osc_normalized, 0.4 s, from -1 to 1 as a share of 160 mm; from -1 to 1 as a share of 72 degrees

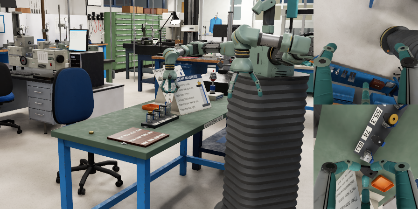R 454 -385 159, 0 0 -100, 65 -76 0, 26, tips 0 -21 132, 19 10 132, -19 10 132. L 424 419 303, 0 0 -100, 0 -100 0, 142, tips 0 82 147, 71 -41 147, -71 -41 147. Base. Camera 1218 1749 582, -30 -93 -22, -95 30 1

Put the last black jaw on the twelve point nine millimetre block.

[-0.019, 0.010, -0.139, 0.000, 0.000, -0.007, 0.84, 0.000, 0.000, 0.000, 0.000, 0.000, 0.000, 0.000, 0.000, 0.000, 0.000, 0.000, 0.000, 0.000, 0.000, 0.000, -1.00, 0.000, 0.000, 0.000, 0.000, 0.000, 0.000, 0.000, 0.000, 0.000, 0.000, 0.000, 0.000]
